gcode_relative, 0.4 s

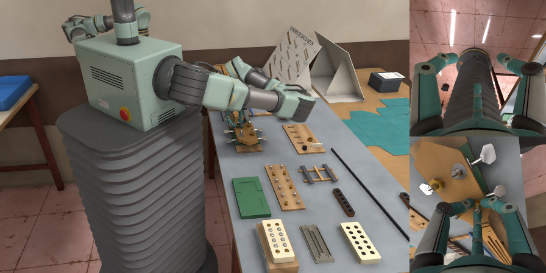R 408 -132 53, 4 -4 -100, 19 98 -3, 13, tips 0 -15 146, 13 7 145, -13 7 146. L 379 372 188, 0 -1 -100, 98 -18 0, 80, tips 0 48 147, 42 -24 146, -41 -24 146. Base. Camera -516 -736 709, 64 54 -55, 64 -77 -2

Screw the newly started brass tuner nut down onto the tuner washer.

T1 G91 G1 X0.0 Y-0.5 Z1.8 A0.4 B-0.4 C-7.7 S18.4
T1 M100 (thumb) 0.0 -17.3 7.5
T1 M100 (index) 18.6 9.6 9.7
T1 M100 (middle) -17.4 11.7 10.0
